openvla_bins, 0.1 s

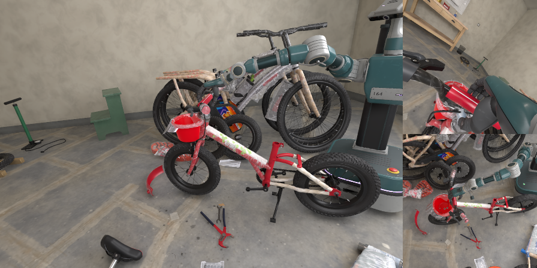R 24 -164 1078, -26 85 46, -93 -35 14, 56, tips 15 11 125, 21 82 125, 4 82 125, -13 82 122, -28 84 109. Camera 918, -9 -91 -40

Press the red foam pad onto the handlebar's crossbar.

127 126 127 128 128 128 149 128 128 128 128 128 128 128 128 128 128 128 128 128 128 128
